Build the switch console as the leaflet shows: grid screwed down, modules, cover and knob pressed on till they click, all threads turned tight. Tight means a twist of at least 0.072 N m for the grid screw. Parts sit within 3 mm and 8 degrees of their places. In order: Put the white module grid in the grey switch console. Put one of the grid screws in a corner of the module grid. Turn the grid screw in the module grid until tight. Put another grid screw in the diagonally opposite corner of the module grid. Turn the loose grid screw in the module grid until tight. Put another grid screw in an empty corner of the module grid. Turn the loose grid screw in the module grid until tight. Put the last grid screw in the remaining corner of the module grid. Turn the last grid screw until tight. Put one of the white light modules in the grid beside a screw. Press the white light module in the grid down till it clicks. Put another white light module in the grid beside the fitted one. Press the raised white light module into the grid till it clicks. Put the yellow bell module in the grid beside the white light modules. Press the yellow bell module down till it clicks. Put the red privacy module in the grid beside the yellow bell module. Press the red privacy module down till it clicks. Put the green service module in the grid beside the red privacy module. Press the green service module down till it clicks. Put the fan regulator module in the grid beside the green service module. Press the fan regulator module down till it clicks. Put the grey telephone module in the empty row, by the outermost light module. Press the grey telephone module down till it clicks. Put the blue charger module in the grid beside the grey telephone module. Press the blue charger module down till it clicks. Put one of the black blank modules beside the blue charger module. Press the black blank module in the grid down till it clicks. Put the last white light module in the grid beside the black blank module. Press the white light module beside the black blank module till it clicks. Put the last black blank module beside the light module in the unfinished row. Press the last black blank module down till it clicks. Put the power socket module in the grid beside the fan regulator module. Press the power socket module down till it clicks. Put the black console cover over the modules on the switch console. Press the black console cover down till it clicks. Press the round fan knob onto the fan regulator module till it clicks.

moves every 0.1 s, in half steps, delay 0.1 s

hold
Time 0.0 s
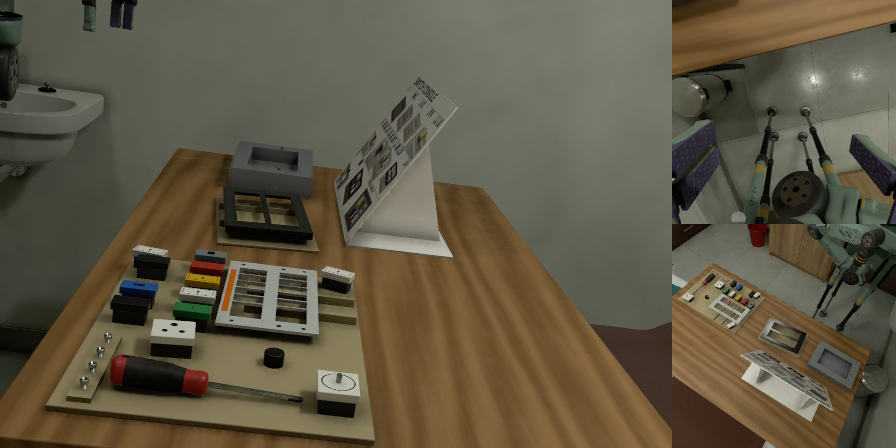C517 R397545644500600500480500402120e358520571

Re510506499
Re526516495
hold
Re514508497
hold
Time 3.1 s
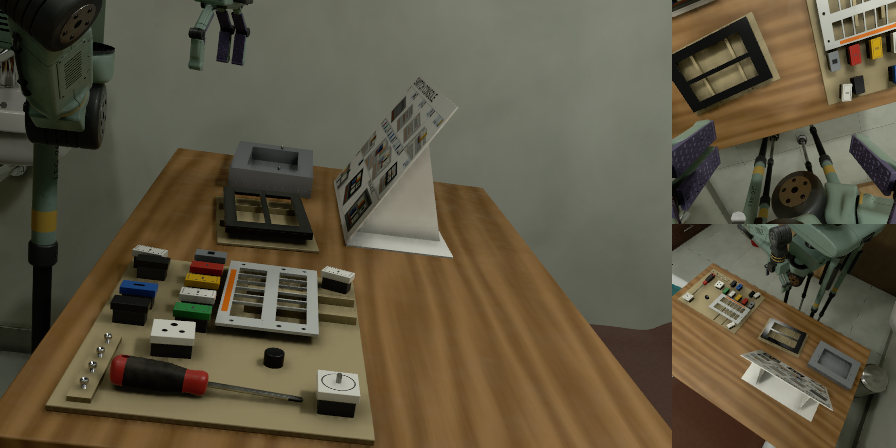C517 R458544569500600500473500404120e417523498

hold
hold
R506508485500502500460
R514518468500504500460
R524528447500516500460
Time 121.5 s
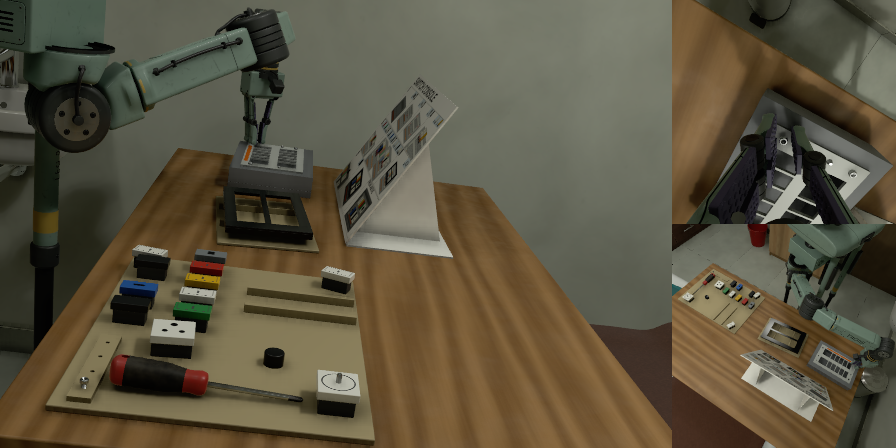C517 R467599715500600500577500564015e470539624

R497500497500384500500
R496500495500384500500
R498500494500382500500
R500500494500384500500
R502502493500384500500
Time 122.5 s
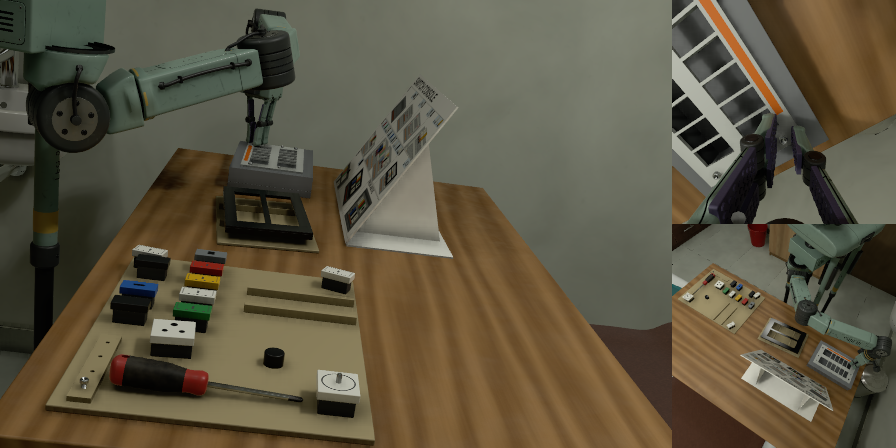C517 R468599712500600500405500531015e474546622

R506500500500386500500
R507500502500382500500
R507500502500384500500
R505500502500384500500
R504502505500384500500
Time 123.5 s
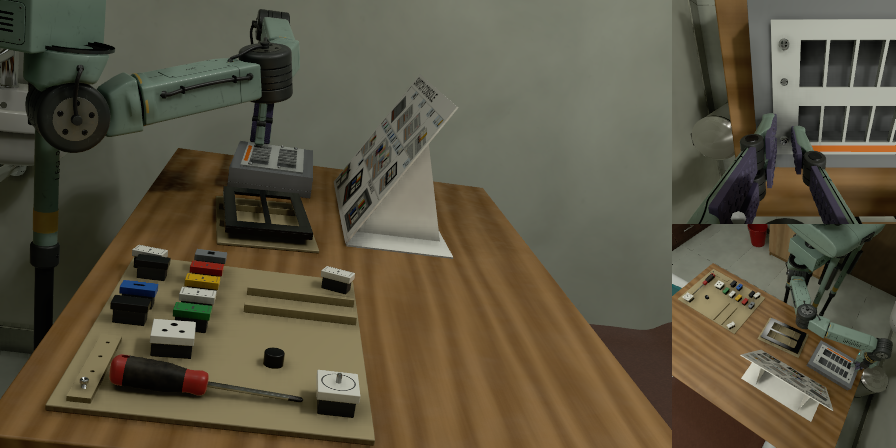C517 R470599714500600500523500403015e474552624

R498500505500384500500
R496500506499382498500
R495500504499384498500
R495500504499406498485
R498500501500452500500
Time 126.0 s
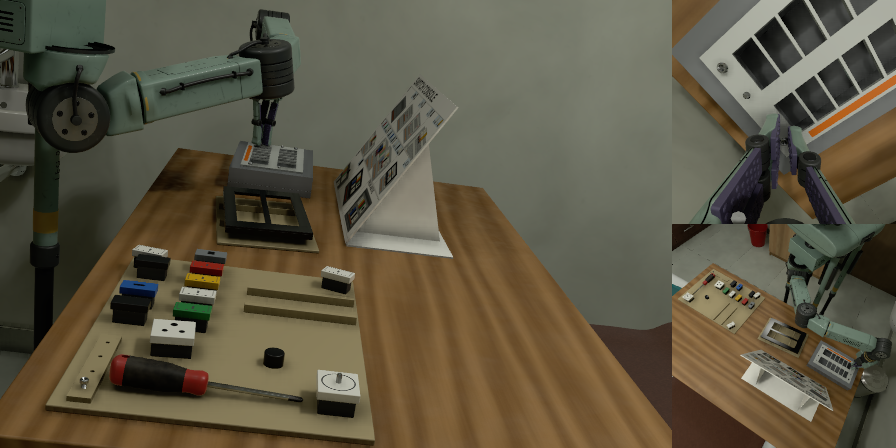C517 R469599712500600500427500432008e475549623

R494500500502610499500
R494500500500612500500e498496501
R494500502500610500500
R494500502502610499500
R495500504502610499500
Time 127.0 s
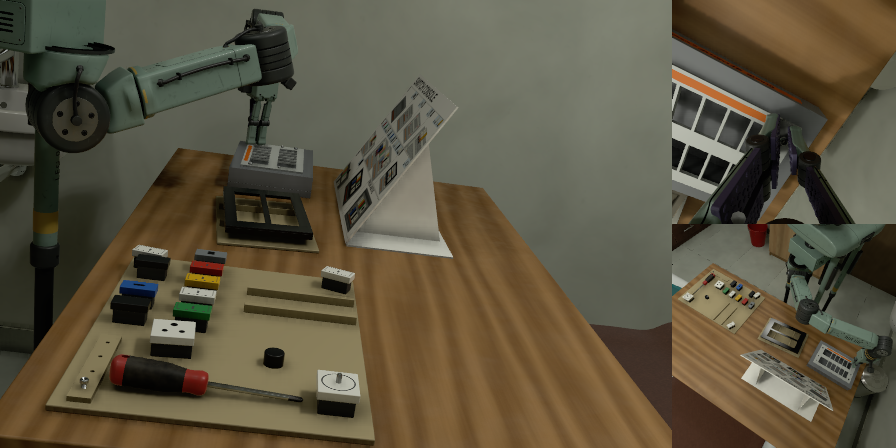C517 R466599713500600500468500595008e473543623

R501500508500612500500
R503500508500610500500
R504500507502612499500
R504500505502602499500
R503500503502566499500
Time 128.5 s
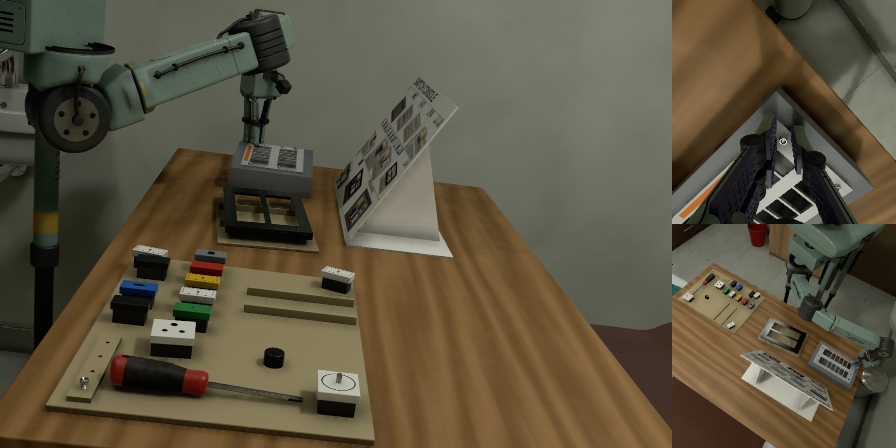C517 R467599714500600500560500580015e470540624

R498498494500396500500
R498500494500390500500
R500500494500388500500
R502500493500390500500
R502500493499392498500
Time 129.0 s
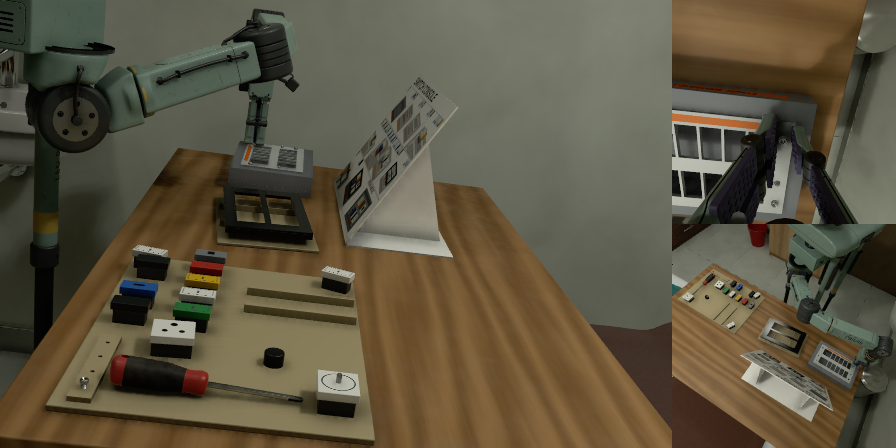C517 R467599713500600500468500595015e473543623

R502500495499390498500
R503500497500390500500
R506500498500388500500
R506500498500388500500
R506500498500390500500
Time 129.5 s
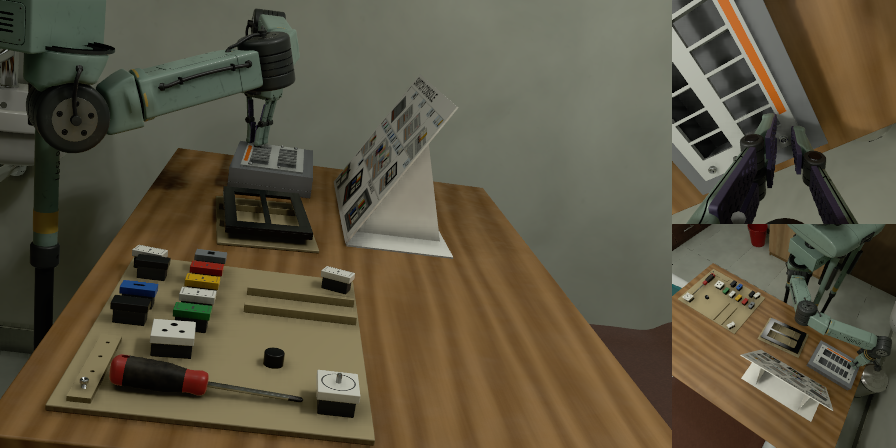C517 R468599712500600500403500524015e474547622

R506500500500390500500
R506502500499390498500
R505500502499390498500
R505500502498388501500
R504500505498390501500
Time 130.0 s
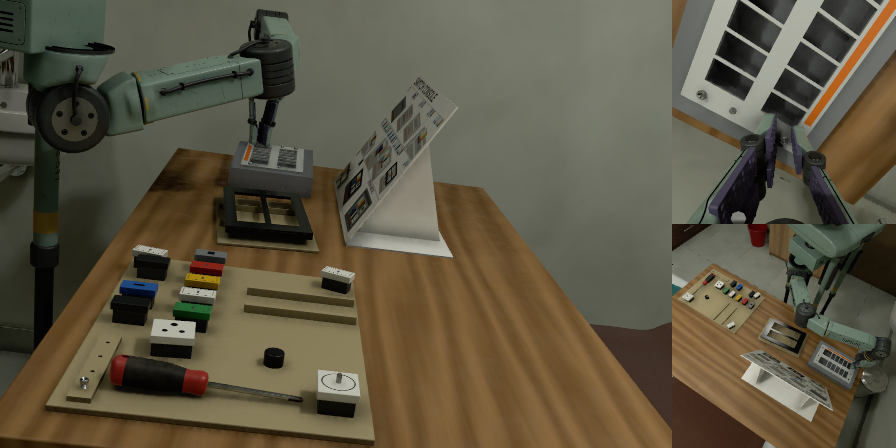C517 R469599712500600500427500432015e475550623

R504500505500390500500
R502500506500390500500
R500500506500390500500
R498500507499390498500
R500500506499390498500
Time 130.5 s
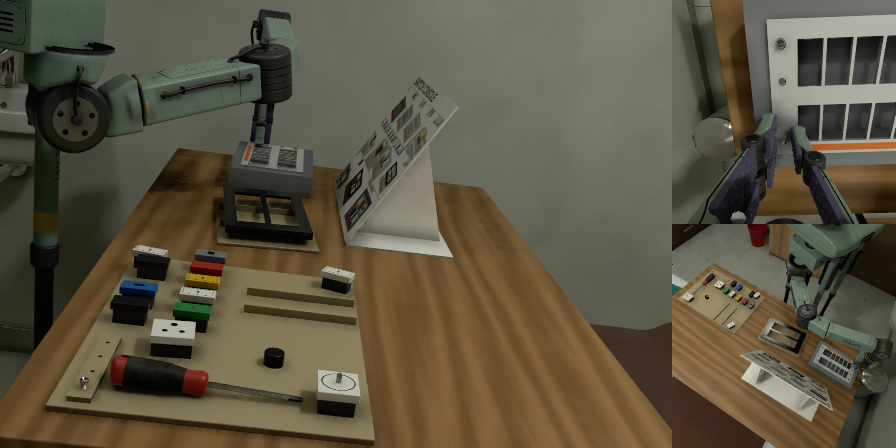C517 R470599714500600500518500402015e474552625

R498500505500390500500
R498500505500390500500
R495500504500392500500
R495502504500398500485
R496502501500436500500
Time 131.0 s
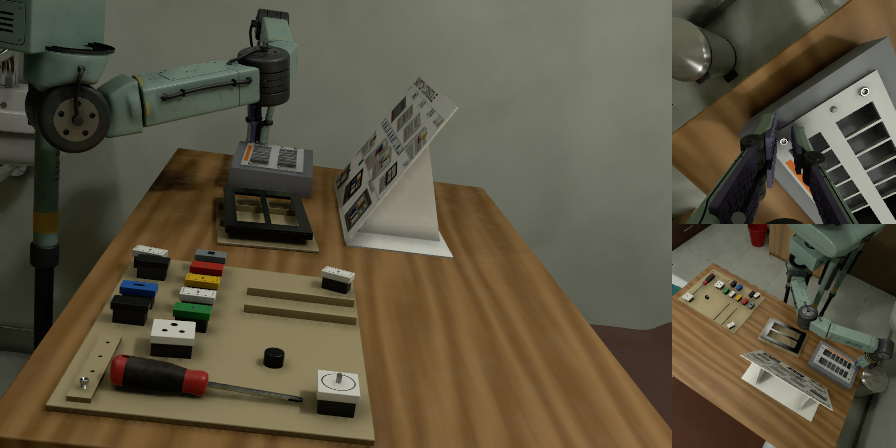C517 R469599715500600500592500461015e473554626

R498500501500476500500
hold
hold
R500500500500500500500
hold
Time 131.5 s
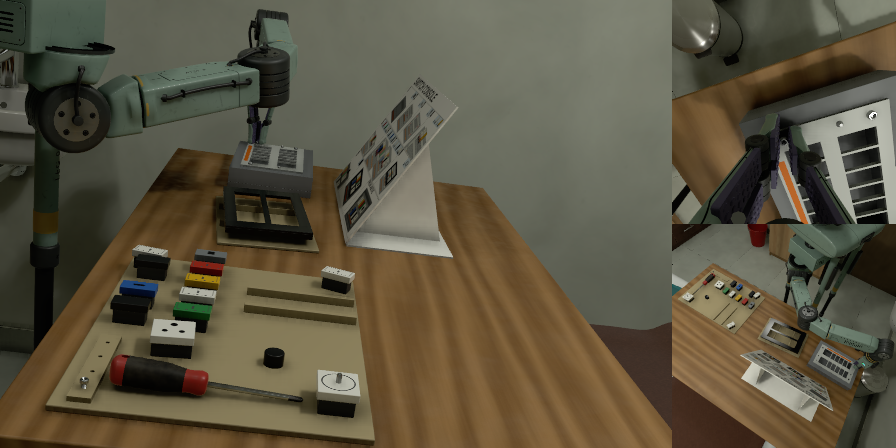C517 R469599715500600500596500471008e473554626

hold
hold
hold
R502498499500544500500
R504498499500588500500
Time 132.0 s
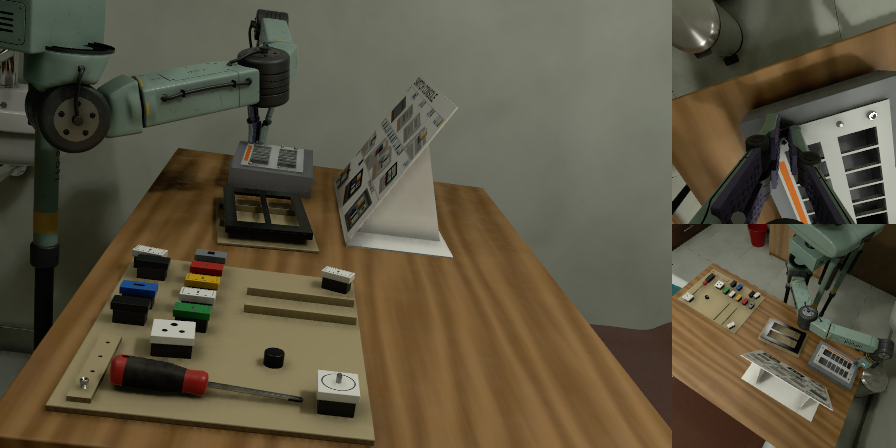C517 R469599715500600500588500452008e473554626

R505500496500608500500
R505500496500612500500
R502500495500610500500
R502500495500612500500
R500500494502612499500
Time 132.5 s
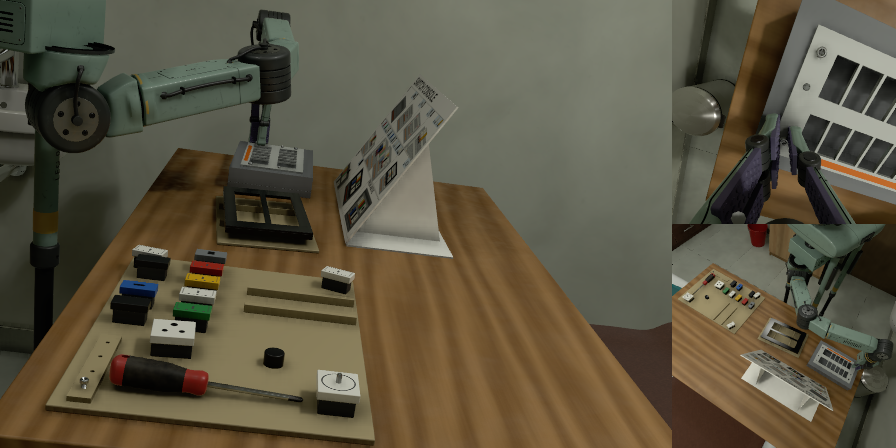C517 R470599713500600500507500400008e474552625

R498500494502612499500
R498500494500608500500
R497500497501608502500
R495500498501610502500
R495500498500610500500
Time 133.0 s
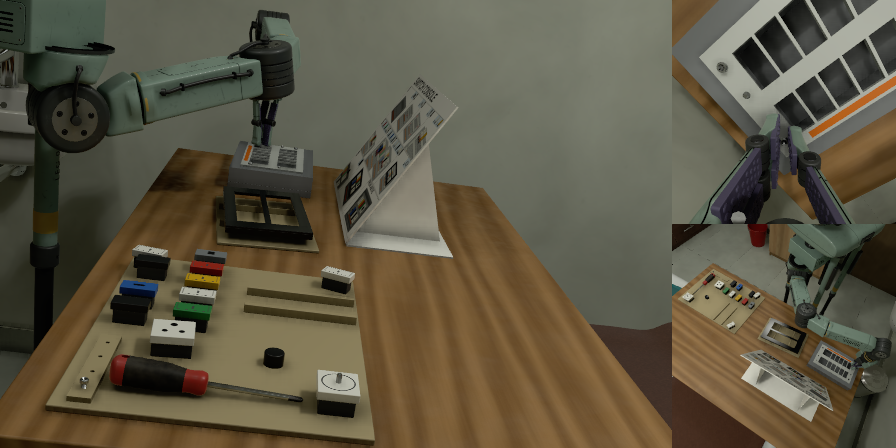C517 R469599712500600500427500432008e475549622

R494500500500612500500
R494500500500612500500e499496498
R494500502502610499500
R494500502502610499500
R495500504503610501500
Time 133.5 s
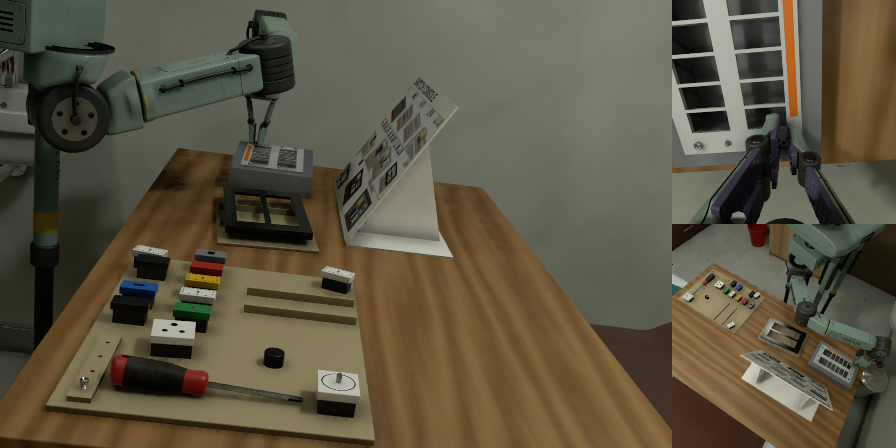C517 R468600712500600500403500526008e474547622

R496500506503608501500
R496500506500610500500
R498500507500612500500
R498500507500612500500
R500500506502610499500
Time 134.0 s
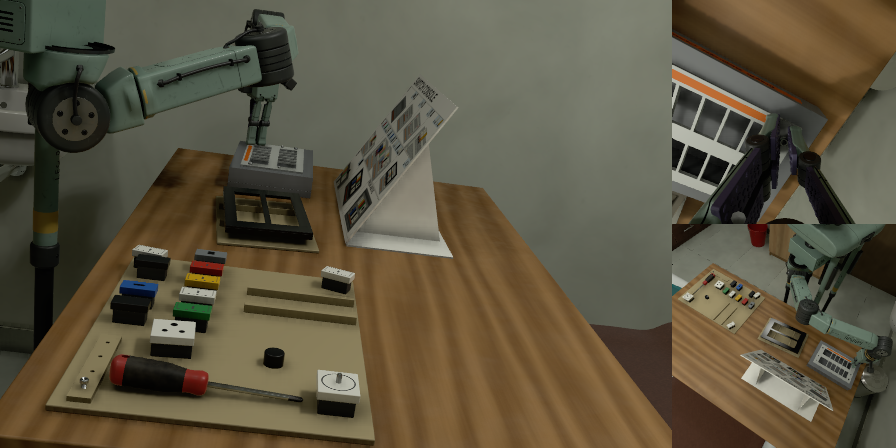C517 R467600713500600500468500595008e473544623

R501500508502612499500
R503500508500610500500
R503500508500610500500
R504500505502602499500
R503500503502566499500
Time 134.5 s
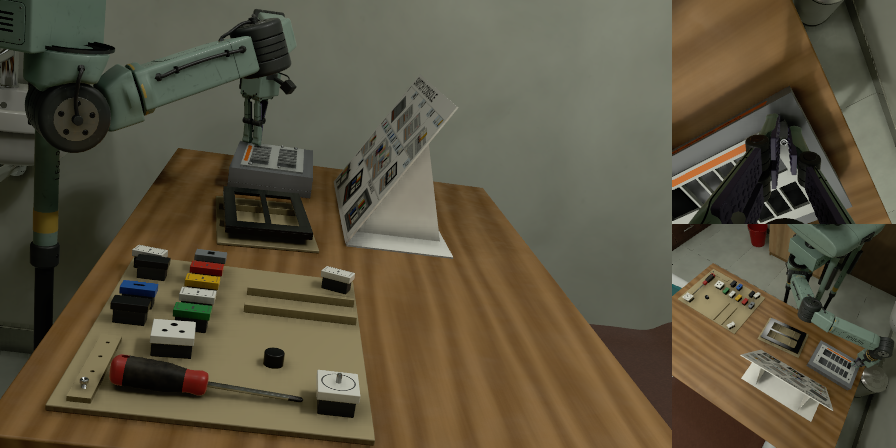C517 R467600714500600500562500578008e470540624

R503500501500524500500
hold
hold
R500500500499500498510
R500500500499500498507
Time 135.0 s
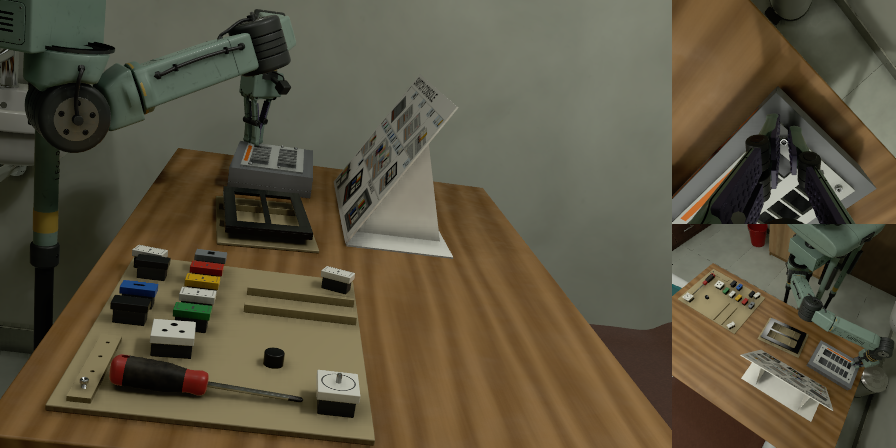C517 R467600715500600500570500571008e470540624

hold
R500500500
R500500500500492500500
R499500498500456500500
R497500497500416500500
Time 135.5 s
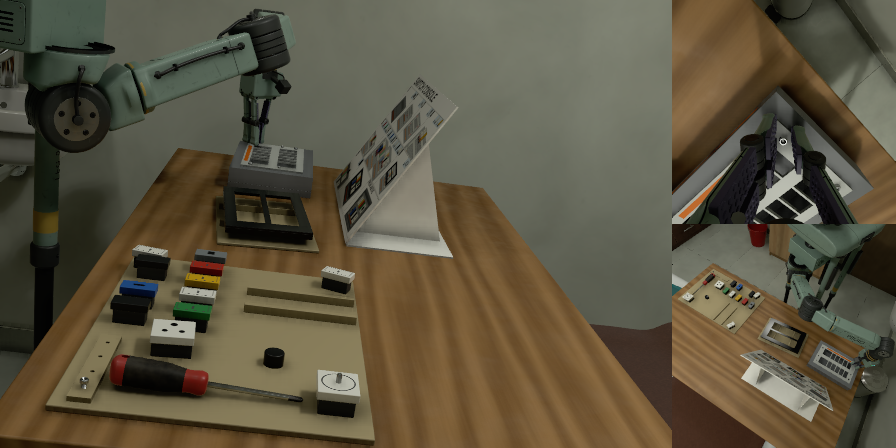C517 R467599714500600500554500584015e470540624

R498500494500394500500
R497500492500388500500
R500500494500392500500
R501498496500390500500
R502500495500392500500
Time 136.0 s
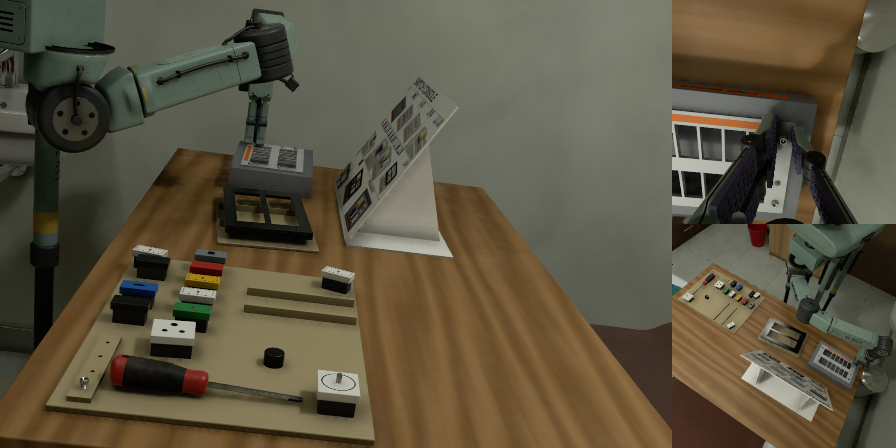C517 R467599713500600501459499591015e473544623

R502500495498390501500
R504502494499390498500
R505500496499390498500
R505500496500388500500
R506500500500390500500
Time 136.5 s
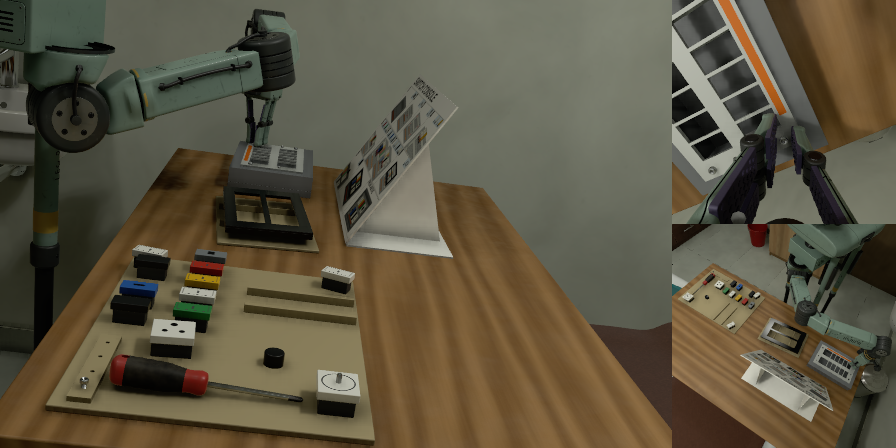C517 R468599712500600500403500524015e475547622

R506500500500390500500
R507500502500392500500
R505500502500390500500
R505500502499390498500
R504500505499390498500
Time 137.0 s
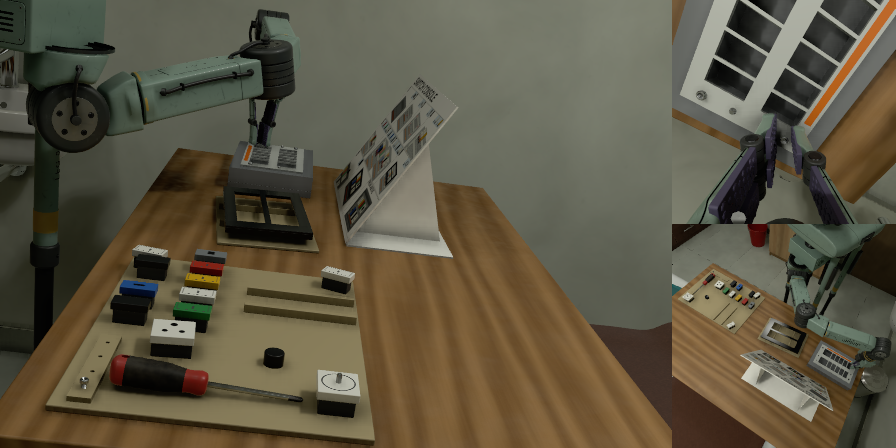C517 R469599712500600500427500431015e475550622

R504500505499390498500
R502500506498392501500
R500500506498392501500
R498500507500392500500
R500500506502388499500
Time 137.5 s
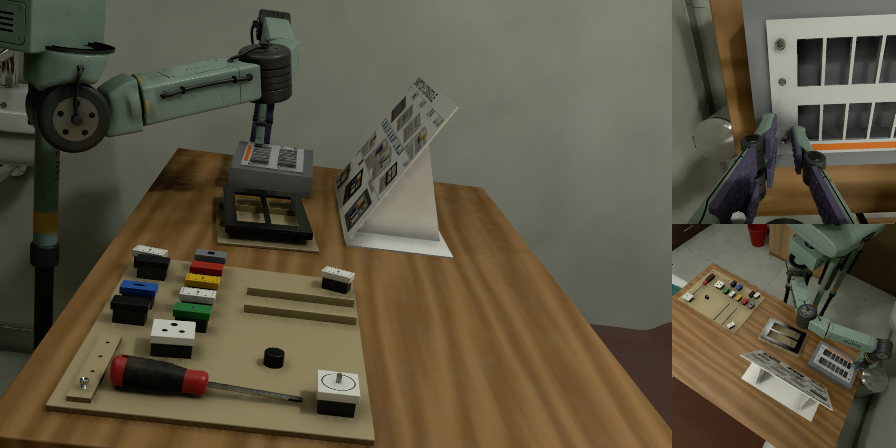C517 R470599714500600500519500402015e474552625

R498500505500390500500
R496500506499390498500
R495502504499388498500
R496502501500398500485
R496502501500436500500
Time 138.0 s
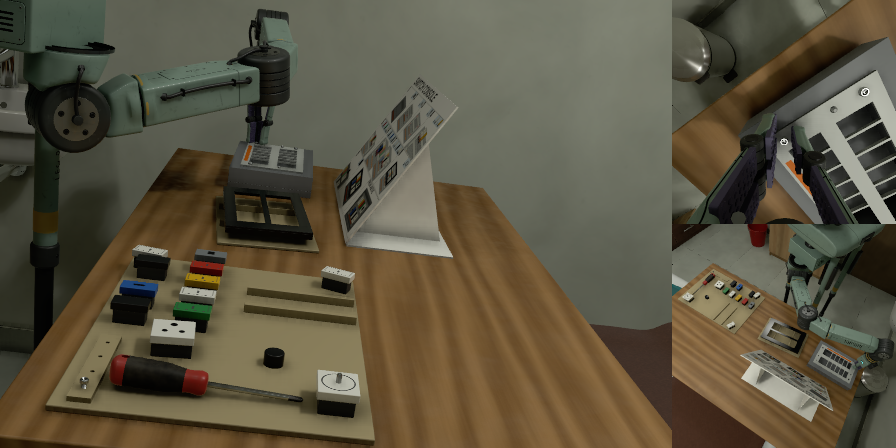C517 R469599715500600500592500461014e474554626

R499500503500476500500
hold
R500500500
hold
hold
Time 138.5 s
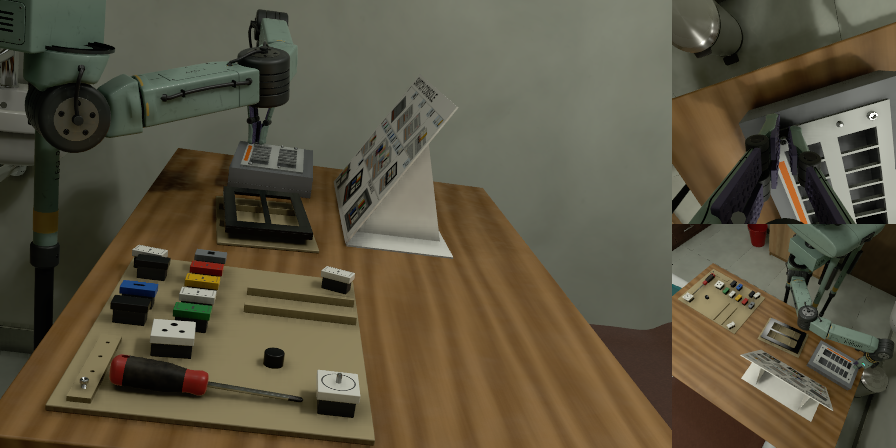C517 R469600715500600500596500471008e474554626

hold
hold
hold
R502500499500544500500
R504500499500588500500
R505500496500610500500
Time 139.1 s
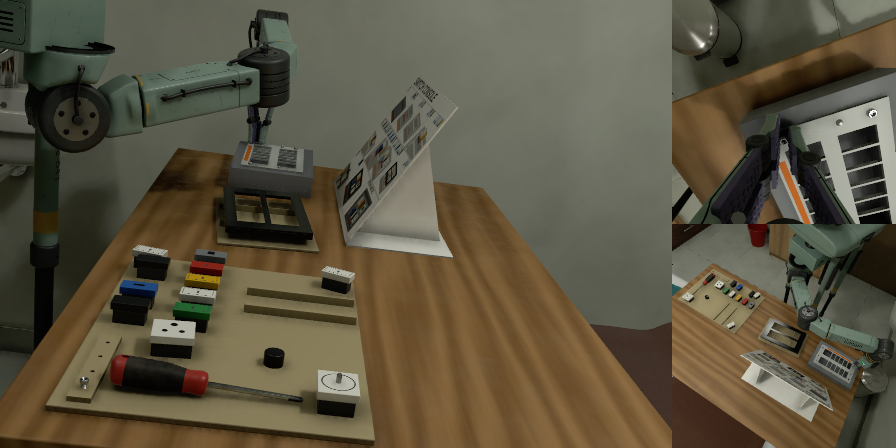C517 R469600715500600500588500452008e474553626

R505500496500608500500
R502500495500610500500
R502500495500612500500
R501500496500608500500
R500500494500610500500
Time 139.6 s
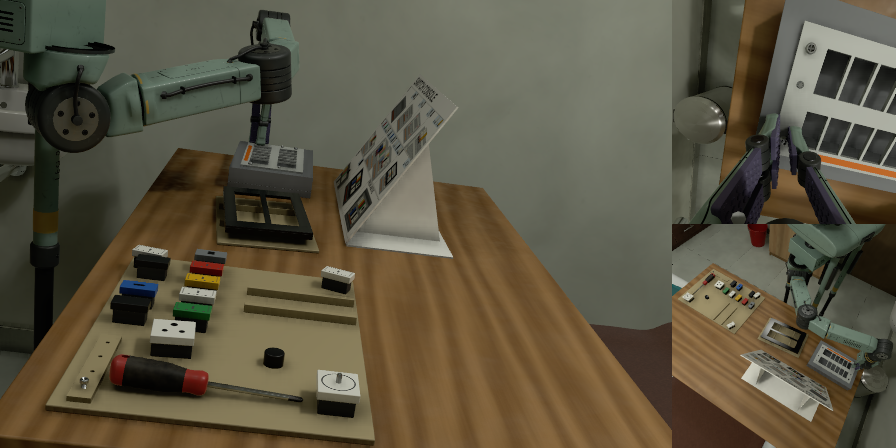C517 R470600713500600500508500400008e474551624

R498500494502612499500
R496500495502610499500e504498494
R497500497500608500500
R495500498501610502500
R495500498501610502500
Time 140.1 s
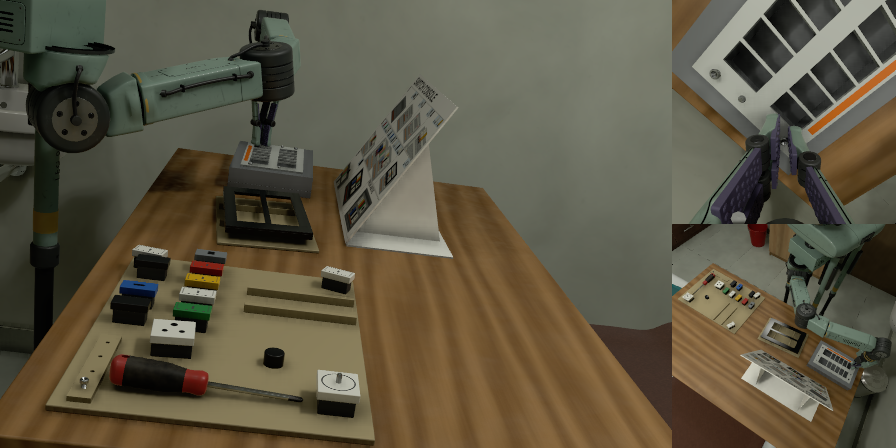C517 R469600712500600500421500439008e475550623

R494500500500612500500
R494500502500608500500
R494500502502612499500
R495500504502610499500
R495500504502610499500
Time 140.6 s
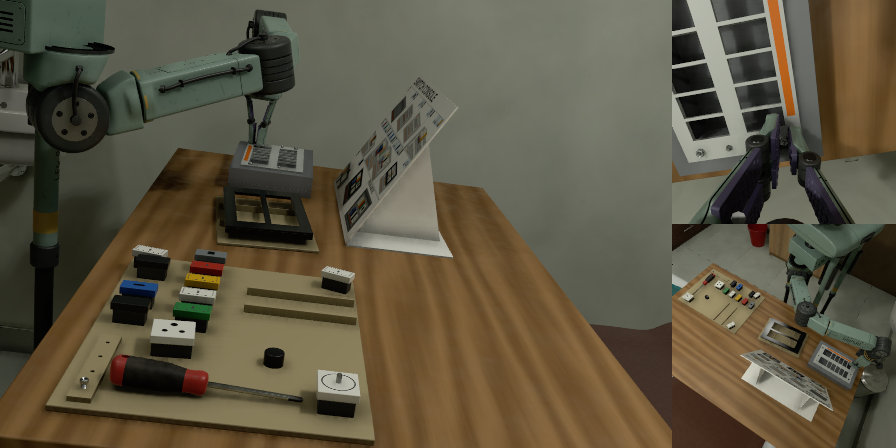C517 R468600712500600500406500535008e474547622

R496500506500610500500
R498500505500612500500
R498500507502610499500
R498500507502612499500
R501500508500610500500
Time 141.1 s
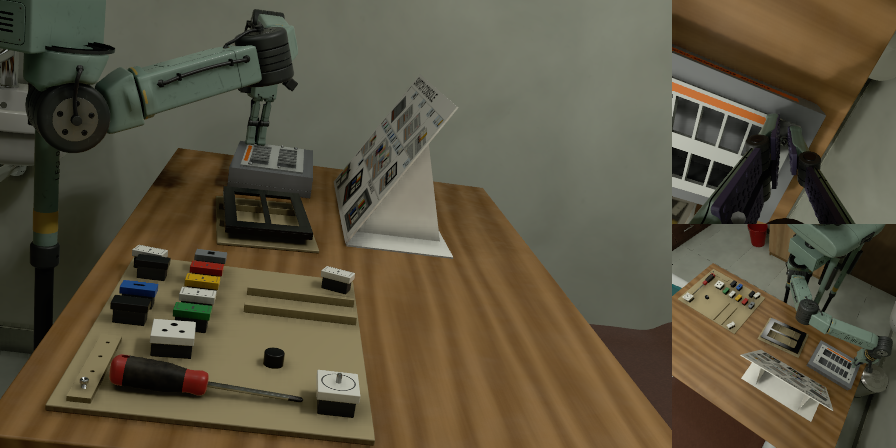C517 R467600713500600500479500598008e472543623

R503500508500610500500
R503500508502612499500
R504500505502604499500
R503500503500564500500
hold
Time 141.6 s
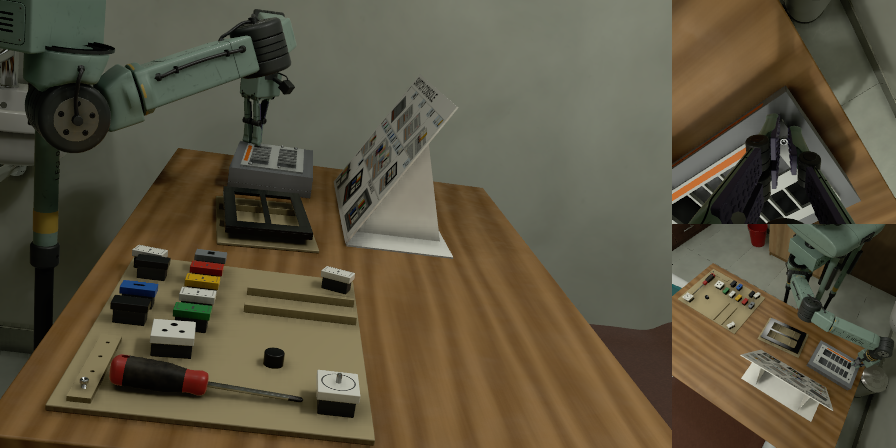C517 R467600714500600500567500574008e470540624

hold
hold
R500500500500500500510
R500500500499500498507
hold
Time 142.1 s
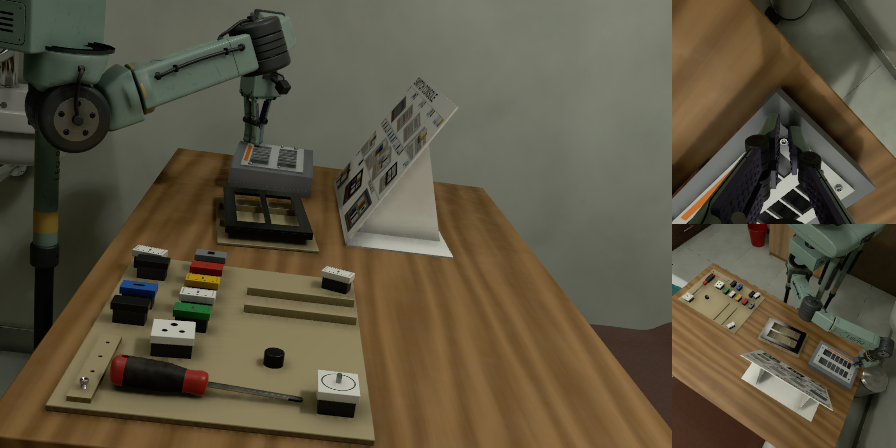C517 R467599715500600500570500571013e470540624

R500502500500500500500
R499502498500476500500
R497500497500434500500
R498498494500402500500
R498498494500390500500
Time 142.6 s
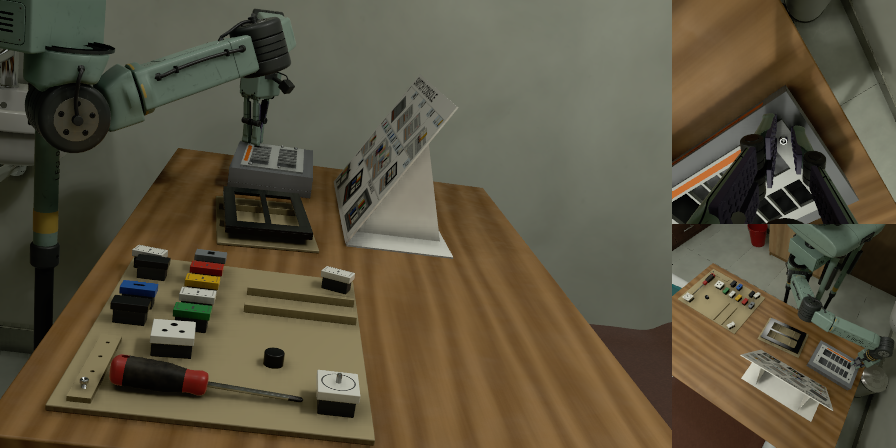C517 R467599714500600500536500593015e471541624

R500500494500390500500
R501502496500390500500
R502500495500390500500
R502500495498390501500
R502500495499388498500
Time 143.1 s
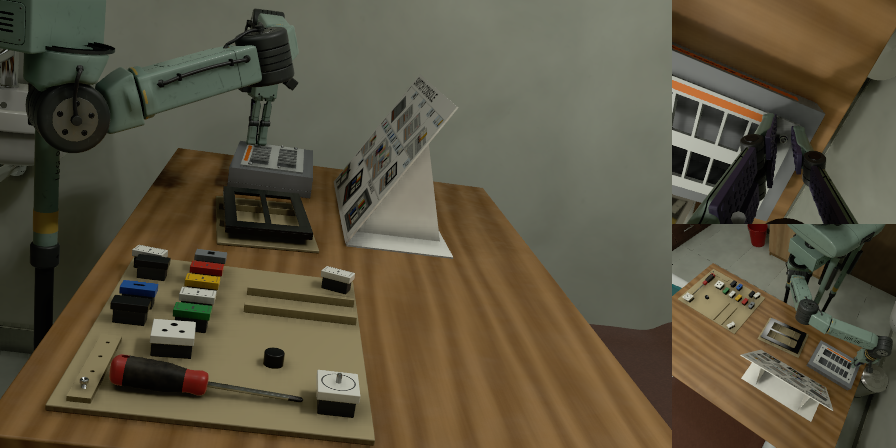C517 R467599712500600500442500582015e473545622

R503500497500388500500
R505500496500390500500
R508500497500390500500
R506500500500392500500
R506500500499390498500
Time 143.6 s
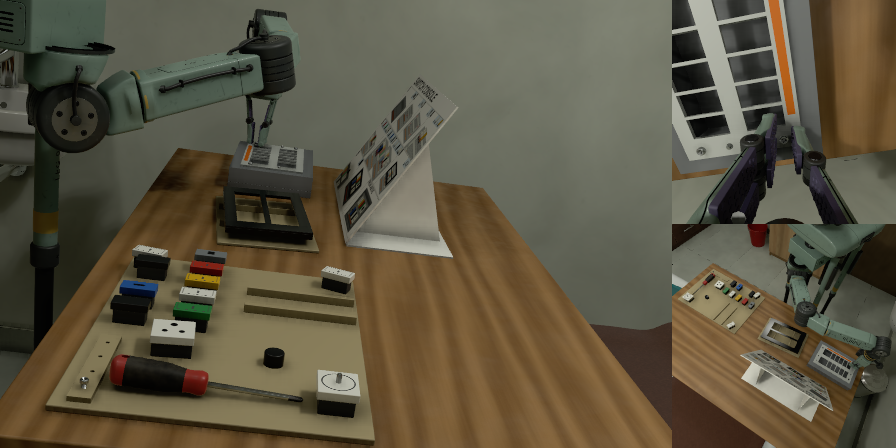C517 R468599712500600500400500494015e475548622

R505500502499390498500
R505500502500390500500
R504500505498390501500
R504500505500390500500
R502500506500390500500
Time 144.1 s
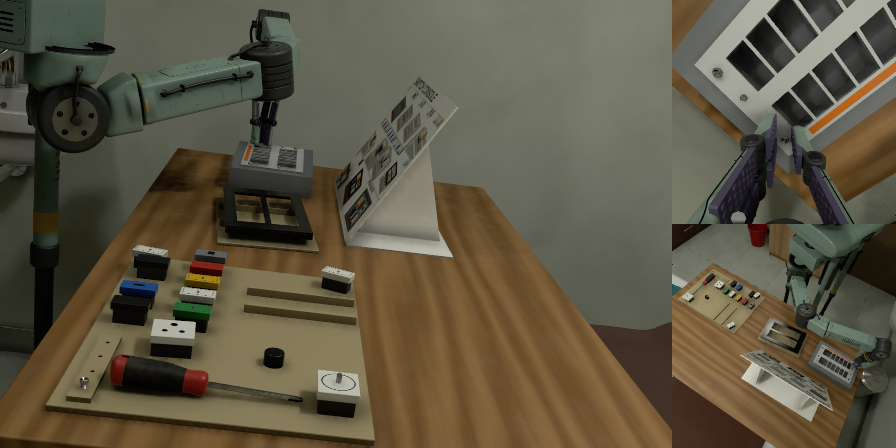C517 R470599713500600500450500413015e475551623

R502502506499388498500
R500500506499388498500
R500500506500392500500
R498500505500392500500
R498500505500390500500
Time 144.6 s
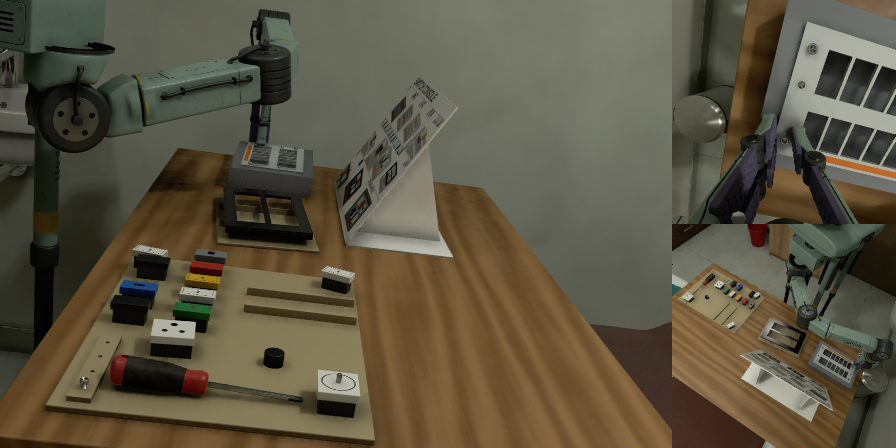C517 R470599714500600500546500411015e474553625

R495500504499390498500
R495502504499388498500
R495502504500414500485
R498502501500456500500
hold
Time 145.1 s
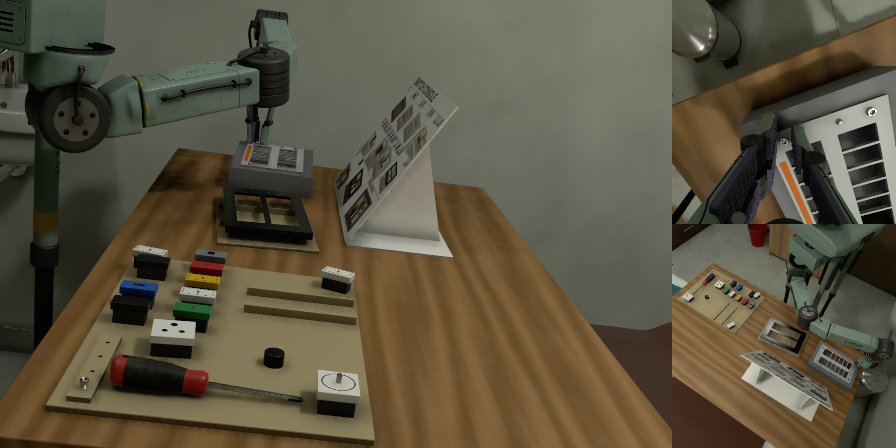C517 R469600715500600500596500472009e474554626

R500500500500500500500
hold
hold
hold
hold
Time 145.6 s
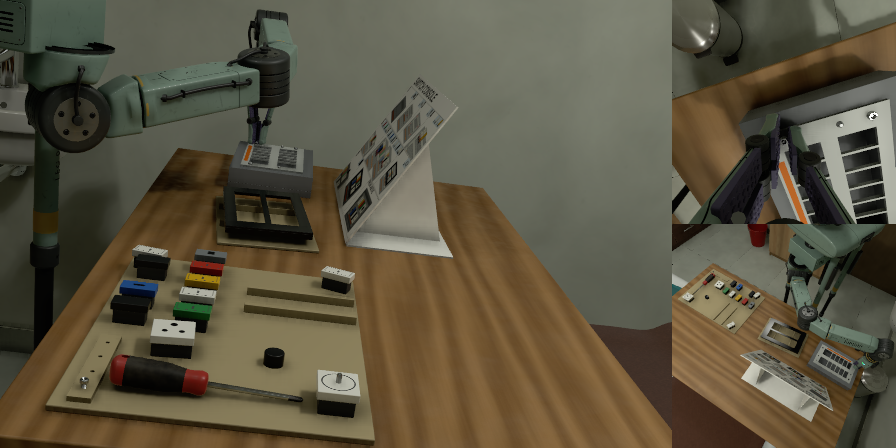C517 R469600715500600500596500471008e474554626

hold
hold
R502500499500544500500
R504500499500588500500
R505500496500608500500
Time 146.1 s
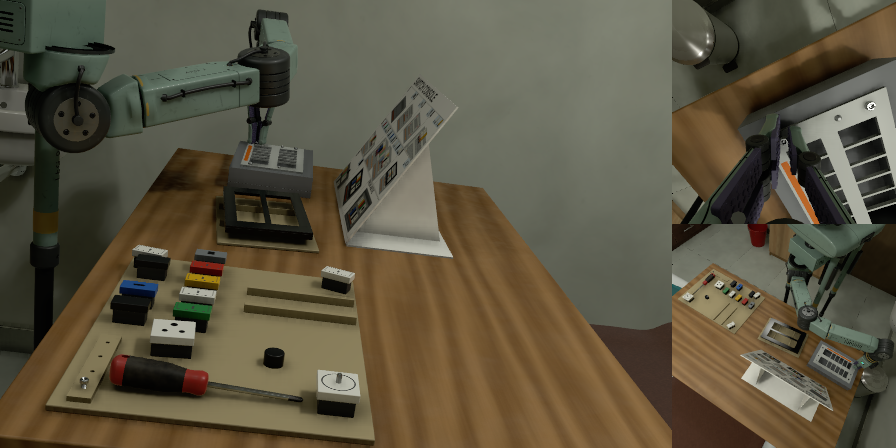C517 R469600715500600500583500444007e474553626

R505500496500612500500
R502500495500612500500
R502500495500608500500
R500500494500610500500
R498500494502612499500
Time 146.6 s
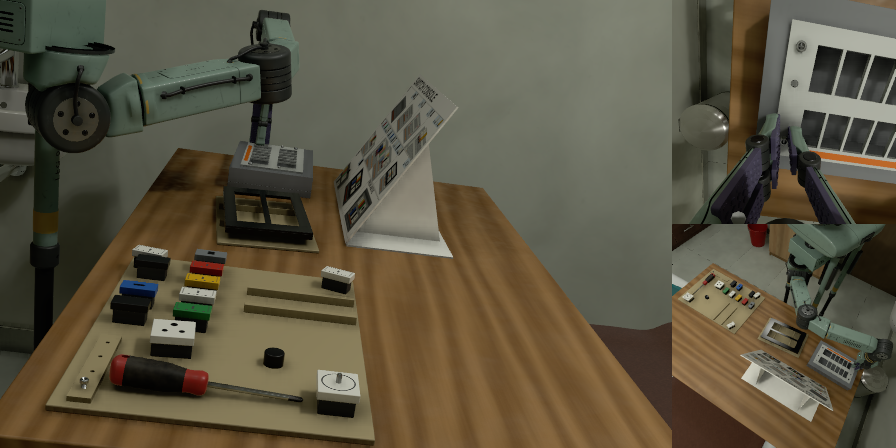C517 R470600713500600500498500400007e474552624

R498500494502612499500e506498492
R496500495500610500500
R497500497501612502500
R495500498501608502500
R494500500502608499500
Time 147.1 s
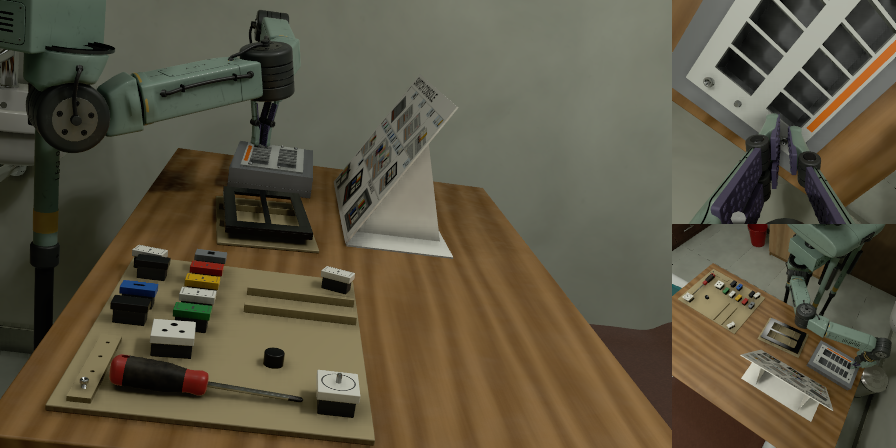C517 R469600712500600500414500448007e475550623

R494500500500610500500
R494500502502612499500
R494500502502610499500
R495500504502610499500
R496500506500612500500
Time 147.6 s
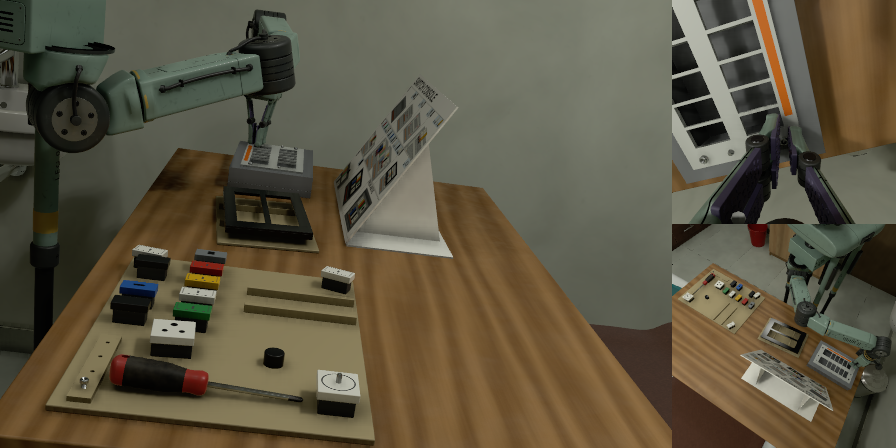C517 R467600712500600500410500543007e474547622

R496500506502612499500
R496500508502612499500
R498500507502612499500
R500500506500610500500
R501500508500610500500
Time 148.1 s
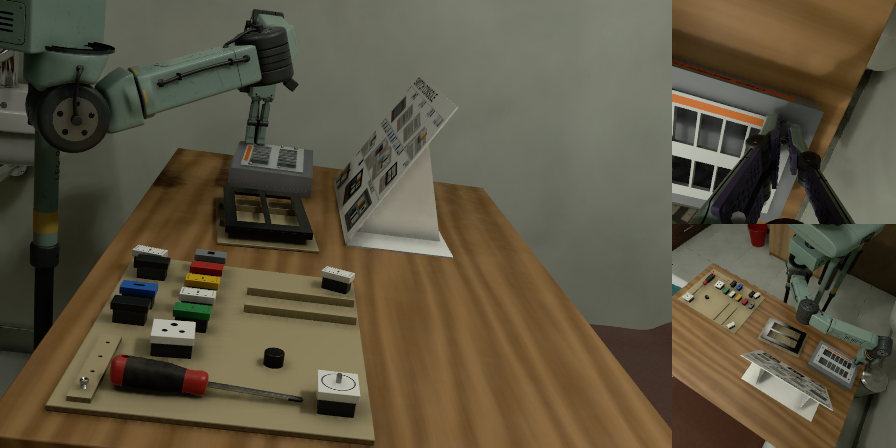C517 R466600713500600500489500599007e472544623

R503500508502610499500
R503500508502612499500
R502500506500604500500
R501500504500566500500
hold
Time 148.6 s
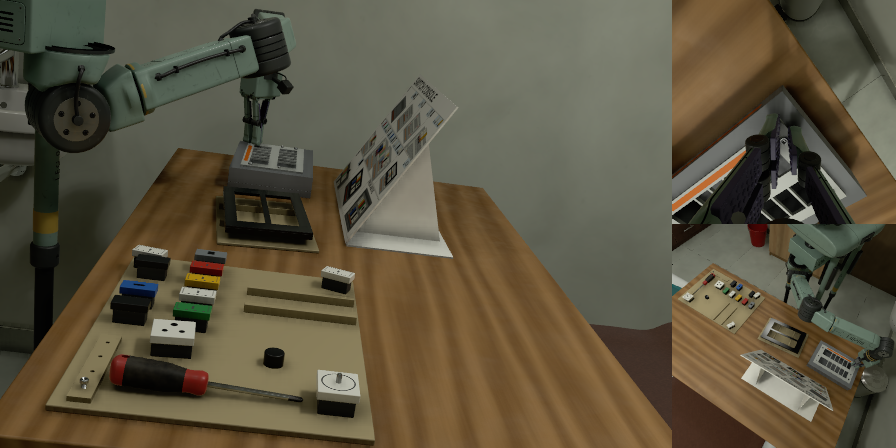C517 R467600715500600500568500573008e470541624

hold
R500500500500502500500
hold
hold
R500500500500500500510
